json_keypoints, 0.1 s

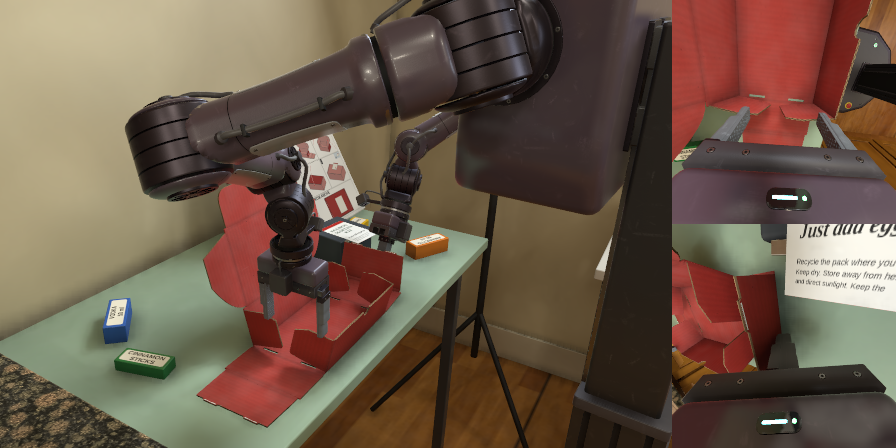R 432 -234 39, -4 49 -87, 8 -87 -49, 0. L 394 95 89, 2 -7 -100, -99 -12 -2, 97. Base. Camera -167 759 632, 54 -75 -39, -81 -59 1
{"right": {"points": [437.2, -293.3, 143.3, 431.6, -225.4, 44.0, 433.2, -242.7, 34.1]}, "left": {"points": [391.4, 103.3, 209.2, 336.3, 88.3, 88.5, 452.5, 102.2, 90.4]}, "base": [0.0, 0.0, 0.000]}

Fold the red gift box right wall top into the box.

{"right": {"points": [437.0, -280.8, 163.0, 430.1, -205.8, 68.0, 432.8, -236.0, 50.5]}, "left": {"points": [390.0, 104.9, 193.9, 333.6, 90.0, 73.4, 451.8, 104.3, 75.1]}, "base": [-0.1, 0.1, 0.000]}
